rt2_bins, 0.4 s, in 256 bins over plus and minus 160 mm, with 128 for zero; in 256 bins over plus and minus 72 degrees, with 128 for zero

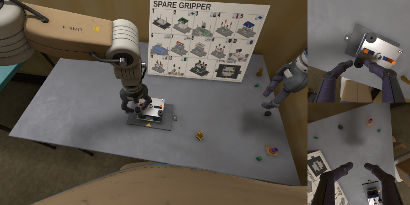R 303 -394 217, 0 0 -100, -85 52 0, 27, tips 0 -22 145, 0 22 146. L 358 34 111, -1 0 -100, 20 -98 0, 27, tips 0 22 146, 0 -22 147. Base. Head -5 60. Camera 87 -8 623, 50 -4 -87, -8 -100 0

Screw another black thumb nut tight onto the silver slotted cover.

0 128 128 128 128 128 128 200 128 128 128 128 128 128 128 128 128 129 128 213 202 128 128 128 128 128 128 128 128 128 128 128
